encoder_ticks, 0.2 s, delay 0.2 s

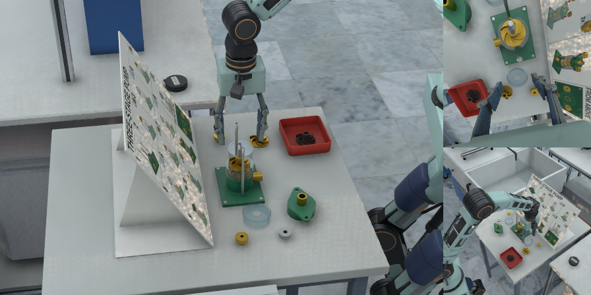R joints 1 33 16 98 -11 51 -84, 528 96 65, -1 0 -100, 97 23 -1, 75. Torso joints 366. Base. Camera 466 1402 1059, 6 -78 -62, -100 -8 0
2061,2427,2230,3166,1920,2623,1098,75,366,0,0,2048

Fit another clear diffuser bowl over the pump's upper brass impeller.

2058,2433,2227,3169,1917,2613,1102,75,366,0,0,2048
